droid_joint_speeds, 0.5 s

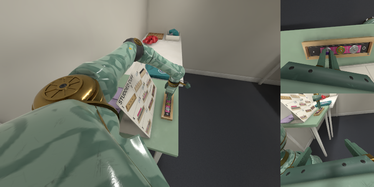R joints -39 41 11 128 -93 53 -95, 276 -215 70, 42 81 -42, 89 -45 3, 110. L joints 99 48 -126 73 122 -67 157, 533 393 45, 0 -1 -100, -89 -46 0, 12. Torso joints 331. Base. Head 60 45. Camera 109 71 571, 35 62 -70, 87 -50 0

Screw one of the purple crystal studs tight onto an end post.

[0.00, 0.00, 0.00, 0.00, 0.00, 0.00, 0.00, 0.00, -0.09, 0.03, 0.16, 0.00, -0.09, -0.08, -0.80, 1.00, 0.000, 0.000, 0.000, 0.000, 0.00, 0.00]
